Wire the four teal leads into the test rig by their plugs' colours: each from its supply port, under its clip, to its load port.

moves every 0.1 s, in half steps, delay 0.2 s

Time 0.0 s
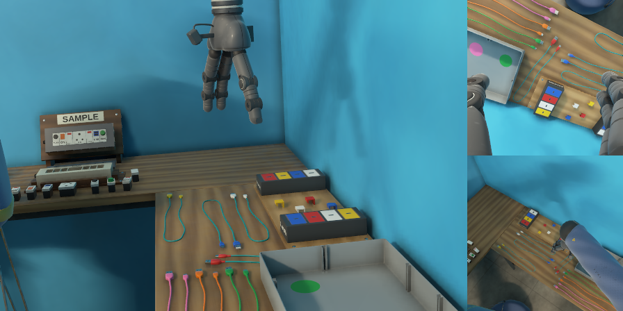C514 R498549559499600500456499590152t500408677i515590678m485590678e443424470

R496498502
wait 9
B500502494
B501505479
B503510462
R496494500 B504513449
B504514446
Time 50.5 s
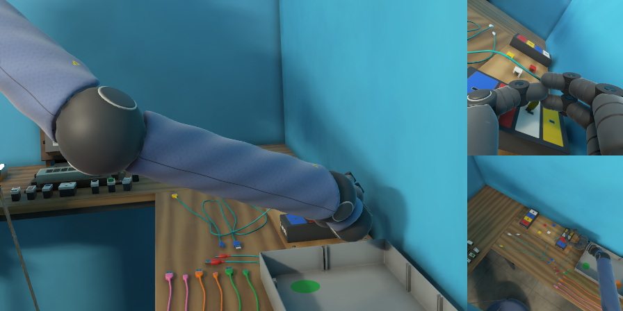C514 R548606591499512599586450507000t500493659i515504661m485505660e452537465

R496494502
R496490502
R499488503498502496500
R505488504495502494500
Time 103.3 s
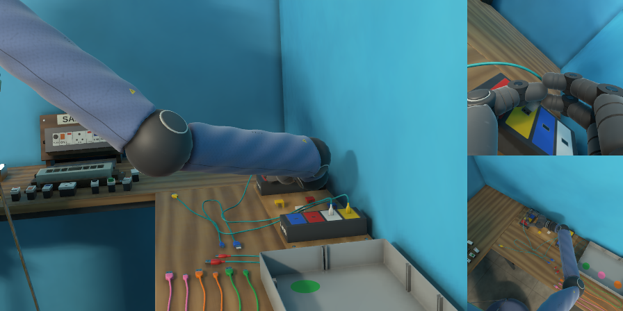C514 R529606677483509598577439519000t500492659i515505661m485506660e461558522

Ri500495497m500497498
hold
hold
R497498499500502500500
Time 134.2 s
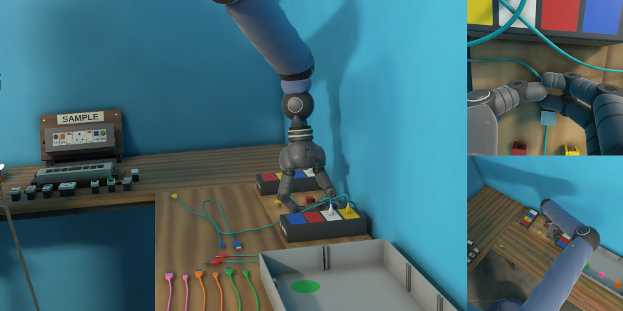C514 R538626614502598482401500488000t500491659i515504661m485504661e497483546

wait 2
R498492501503502501500
R499484498505504502500
R500474496510508502500
R499470494513510500500
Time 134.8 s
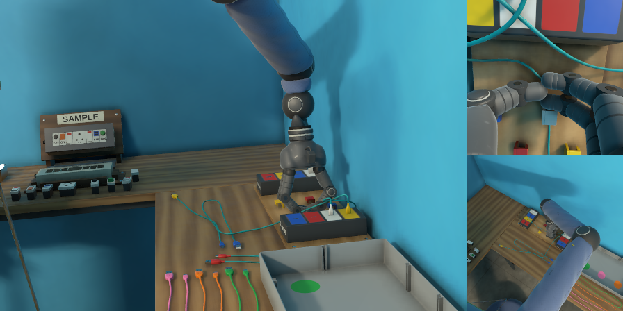C514 R538626614503598482401500489000t500491659i515504661m485504661e497483545

R497474495513508500500
R498482496509504500500
R498490501504502500500
hold
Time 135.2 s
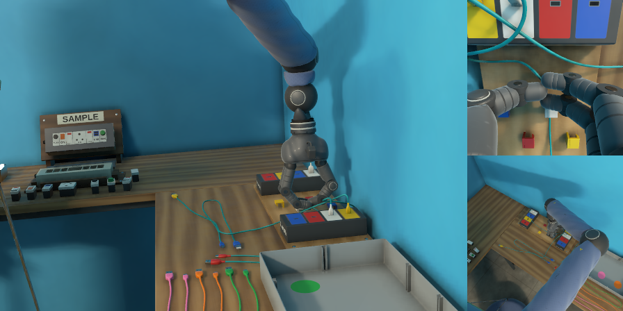C514 R539620613501600490400501495000t500491659i515504661m485504661e497480535

R496498502501500502500
hold
hold
hold
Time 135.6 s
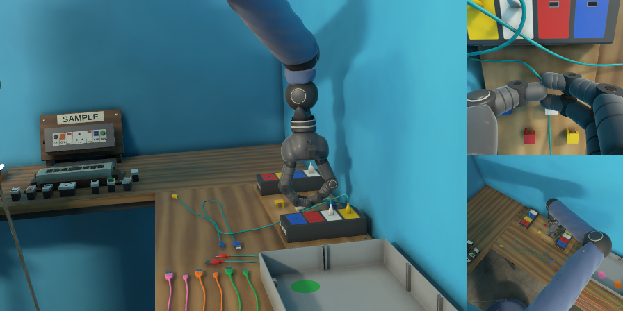C514 R539619613501600493400500496000t500491659i515504661m485504661e497480533

hold
Rt500503498i500498498m500499498
Rt500497499i500504499m500505499
Rt500491500i500511500m500511500
Rt500489500i500513500m500513500
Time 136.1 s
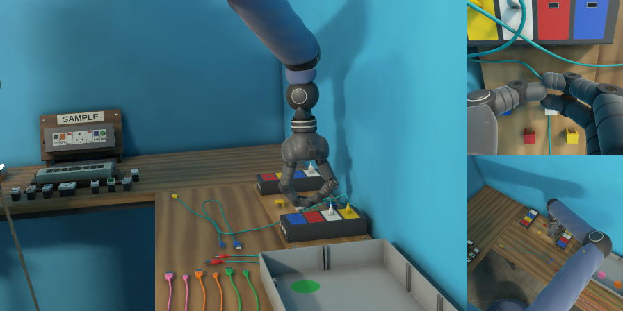C514 R539619613500600493400500496000t500491659i515505660m485505660e497480533

hold
hold
hold
hold
